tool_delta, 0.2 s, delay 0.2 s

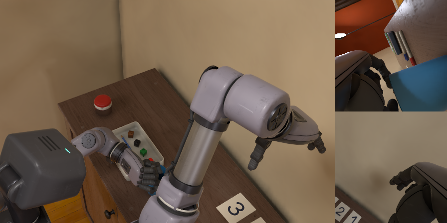R 217 669 537, 0 100 2, 81 -1 58, 96, tips 15 -12 123, 26 105 124, 5 106 125, -16 106 122, -40 102 103. L 14 1159 820, 96 26 8, -9 0 100, 8, tips 16 -30 109, 22 -63 110, 5 -43 73, -11 -40 65, -27 -38 59. Base. Camera 1257, 2 73 69, 100 -2 0

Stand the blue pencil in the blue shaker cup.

L493500498500500500501t500500500i500500500m500500501r500500501l500500501 B500500500
